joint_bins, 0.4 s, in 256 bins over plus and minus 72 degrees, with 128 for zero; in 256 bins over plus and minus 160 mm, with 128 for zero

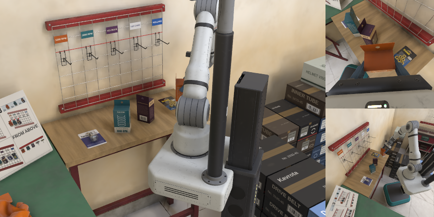R joints 82 34 110 -132 -57 -136, 268 -450 174, 60 22 -77, 33 -94 -1, 74. Torso joints 579. Camera -337 1201 1018, 35 -80 -48, -92 -39 -1

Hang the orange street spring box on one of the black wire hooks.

109 103 147 141 143 152 152 128
